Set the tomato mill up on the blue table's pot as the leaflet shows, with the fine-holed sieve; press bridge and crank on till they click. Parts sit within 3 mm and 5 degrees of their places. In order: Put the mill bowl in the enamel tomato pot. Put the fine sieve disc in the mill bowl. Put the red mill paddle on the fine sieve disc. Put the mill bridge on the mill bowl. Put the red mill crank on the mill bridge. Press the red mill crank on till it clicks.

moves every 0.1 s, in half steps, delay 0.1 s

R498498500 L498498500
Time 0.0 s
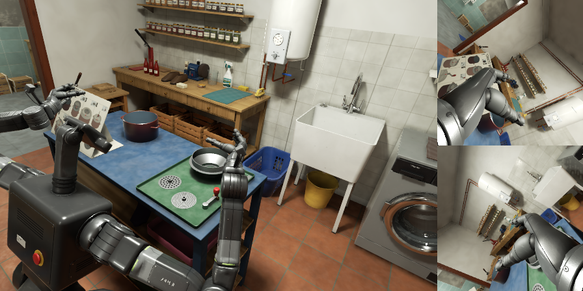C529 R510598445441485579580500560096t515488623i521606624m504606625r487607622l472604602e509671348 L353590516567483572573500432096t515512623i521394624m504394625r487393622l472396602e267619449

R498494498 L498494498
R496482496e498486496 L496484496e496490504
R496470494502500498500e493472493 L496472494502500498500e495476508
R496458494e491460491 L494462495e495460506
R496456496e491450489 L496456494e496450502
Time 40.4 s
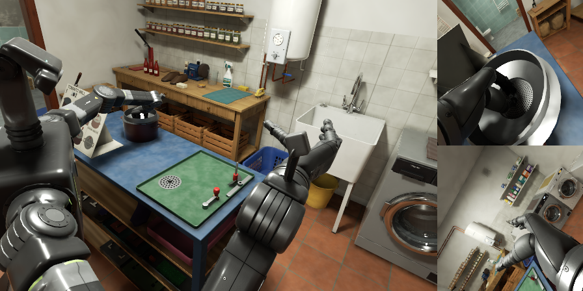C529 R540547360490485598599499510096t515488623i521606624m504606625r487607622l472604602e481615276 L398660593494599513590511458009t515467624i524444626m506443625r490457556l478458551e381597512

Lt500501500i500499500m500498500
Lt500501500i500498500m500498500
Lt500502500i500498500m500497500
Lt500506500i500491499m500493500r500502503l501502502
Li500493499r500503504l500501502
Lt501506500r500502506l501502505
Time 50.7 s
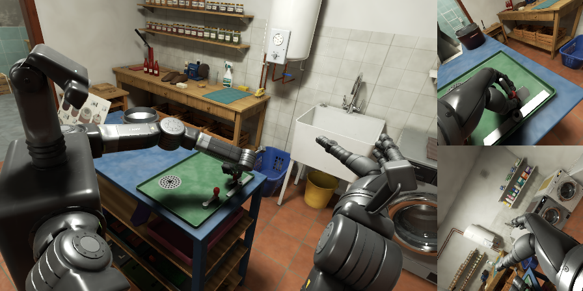C529 R561547347488485598599500512096t515488623i521606624m504606625r487607622l472604602e504614263 L531670490519595526560509421016t515470624i524439625m506439624r490460565l478461558e461606457

L496454502t501490498i499506499m500505499r500500497l501499498
L494452502t501488497m500505498l500500498
L492458503t501487496i499507498m500506498r500500497l500500498
L489466507t501485496i499508497m500507497l500500498
L492480505t501485495r500499497l500499498
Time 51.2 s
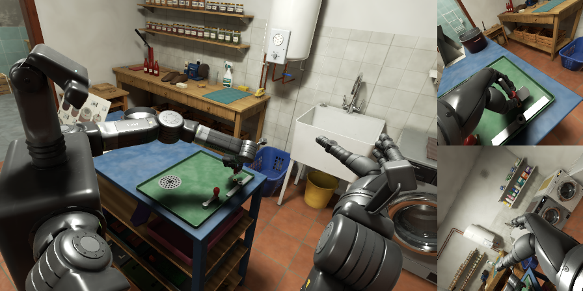C529 R561547347488485598599500512096t515488623i521606624m504606625r487607622l472604602e504614262 L531660490519595526560510421015t515469624i524440626m506439625r490460560l479460554e460600461

Ll500499498
Lr500499498
hold
Lr500499499l500499499
hold
L496498502
L494498504r500499499
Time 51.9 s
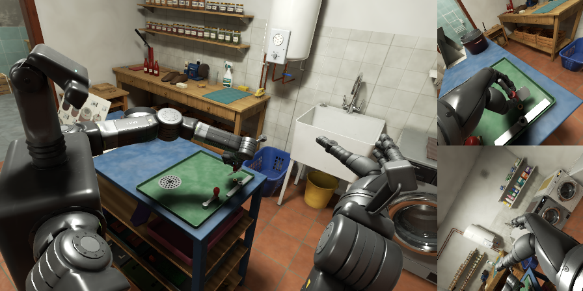C529 R561547347488485598599500512096t515488623i521606624m504606625r487607622l472604602e504614263 L530657490519595526560509421014t515469624i524441625m506439625r490458557l478458551e459598462

hold
hold
hold
L481490512
L462484527500498500500
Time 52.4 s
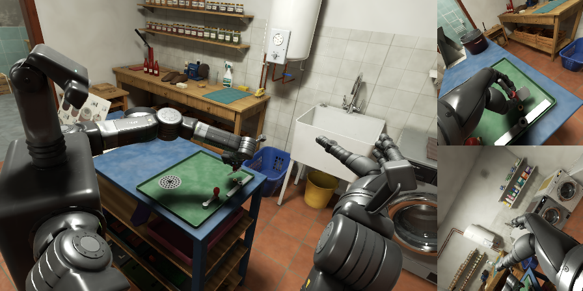C529 R561547347488485598599500512096t515488623i521606624m504606625r487607622l472604602e504614263 L530657491519595526560509421014t515469624i524441625m506439625r490457556l478458551e459598462

L441476545
L428470554e441468565
L419468561498496500500e431464564
L417468561
L417468563498496502500
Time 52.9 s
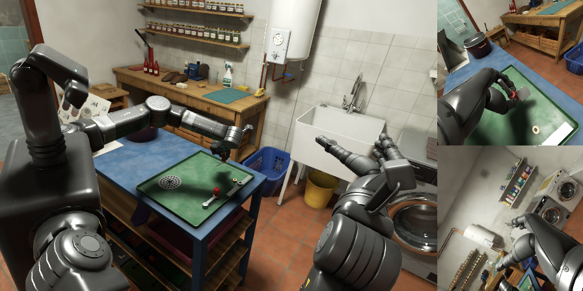C529 R561547348488485598599500512096t515488623i521606624m504606625r487607622l472604602e504614262 L515651503519595526562509422014t515469624i524441625m506439625r490457556l478458551e444591477

L417468563500494502500
L419470563500494502500e427482540
L419470563498494502500t503485496m499508497e426478532
L417470563498494502500
L417470563500494500500
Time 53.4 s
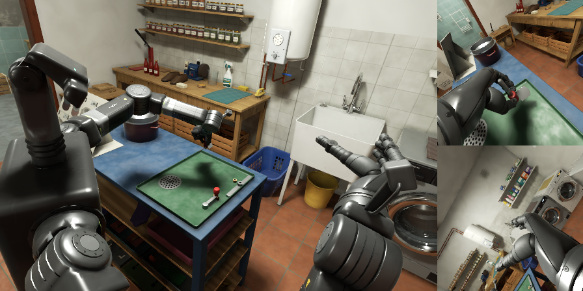C529 R561547347488485598599499512096t515488623i521606624m504606625r487607622l472604602e503614262 L492643520517595527565510425014t515469624i524441625m506440625r490457556l478458551e424586490

L417468563500494500500
L419472561
L417474563500494502500e429492512
L415472563500494502500
L417472563498494500500
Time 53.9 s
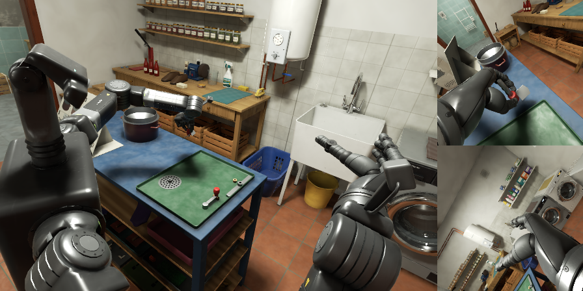C529 R561547348488485598599500512096t515488623i521606624m504606625r487607622l472604602e504614263 L473637535515595527568510427014t516469624i524441625m506440625r490457556l478458551e403584495

L417474563498494500500t500485496
L415476563500494502500
L417478563500494502500
L417480563500494500500e452504498
L417482563500494500500e454504496
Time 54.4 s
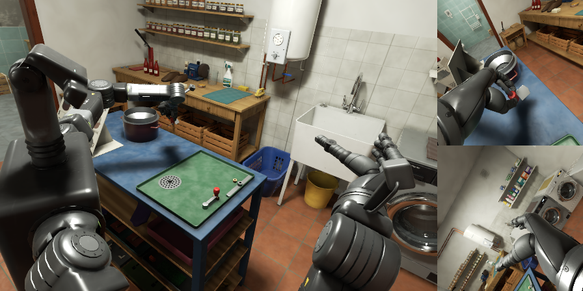C529 R561547348488485598599499512096t515488623i521606624m504606625r487607622l472604602e504614263 L450630553513596526572510431014t515469624i524441625m506440625r490457556l478458551e386586496

L417484563e457506495
L415488563500496502500
L417490563502494502500
L417496563502494500500
L417502563500494500500
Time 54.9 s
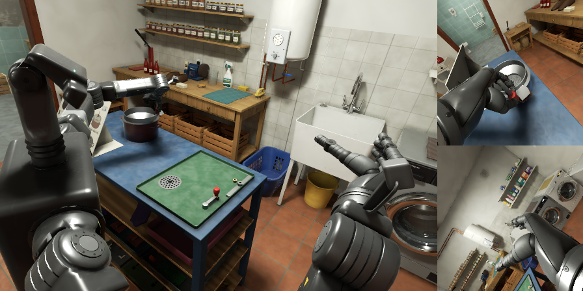C529 R561547348488485598599499512096t515488623i521606624m504606625r487607622l472604602e504614263 L425627572510596526575510435014t515469624i524441625m506440625r490457556l478458551e375588495

L419510563500494500500
L422526558500494502500
L430538554
L445550541502498500500
L464554527502498500500
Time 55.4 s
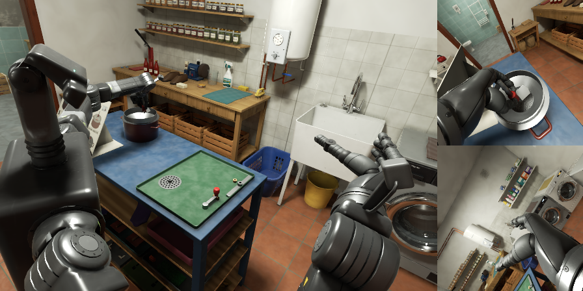C529 R560547348488485598599499512096t515488623i521606624m504606625r487607622l472604602e504614263 L403632589509596526578509439014t515469624i524441625m506440625r490457556l478458551e374591495

L483550513
L494542504
L498536500t500485495i498506498m500507496e504504502
L500528498e504502502
L500514498e502502502
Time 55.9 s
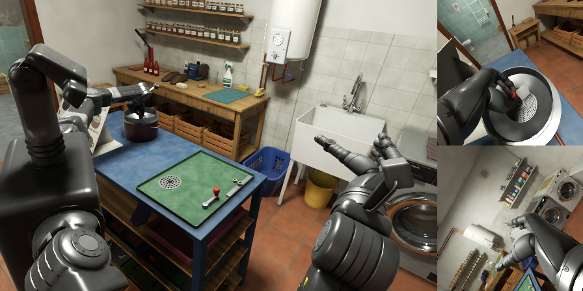C529 R561547348488485598599500512096t515488623i521606624m504606625r487607622l472604602e504614262 L397646593508596526579510439014t515469624i524441625m506440625r490457556l478458551e375594495

L500504498e500502500
Le500500500
hold
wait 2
L502496498
L504494496
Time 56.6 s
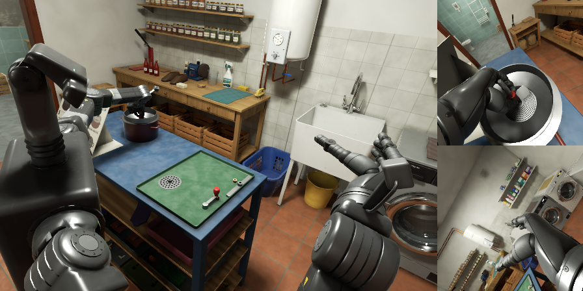C529 R560547348488485598599499512096t515488623i521606624m504606625r487607622l472604602e504614263 L397648593509596527579510439014t515469624i523441625m506440624r490457556l478458551e375595495

hold
L502496498
hold
hold
L500498500500504500500
L500500500500508498500
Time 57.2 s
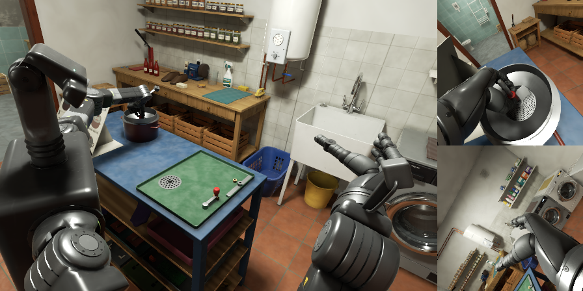C529 R561547348488485598599499512096t515488623i521606624m504606625r487607622l472604602e504614263 L398648593509596527579510439014t515469624i523441625m506440624r490457556l478458551e375595495

L500502500500510498500
L500504500500508498500
L502508500
L502512500
L502514500
